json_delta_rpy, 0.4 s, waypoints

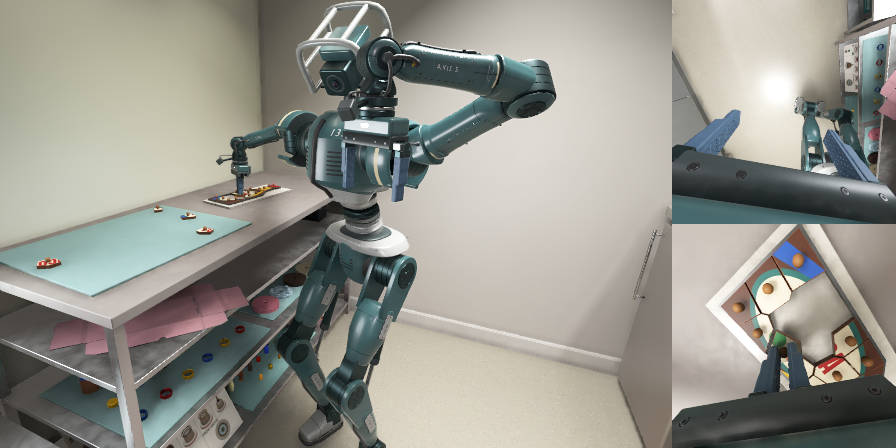R 29 -701 909, 6 3 -100, -18 -98 -5, 11. L 318 375 1180, 0 0 -100, 0 -100 0, 110. Base. Camera 801 833 1335, -62 -71 -32, -76 65 3

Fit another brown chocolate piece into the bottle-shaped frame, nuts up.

{"right": {"position": {"x": -0.3, "y": 1.3, "z": -4.9}, "rotation": {"roll": 0.0, "pitch": -0.1, "yaw": 0.0}, "grip": 0.08}, "left": {"position": {"x": 0.1, "y": 0.0, "z": -0.1}}, "base": {"forward": 0.2, "left": 0.1, "turn_left": 0.0}}
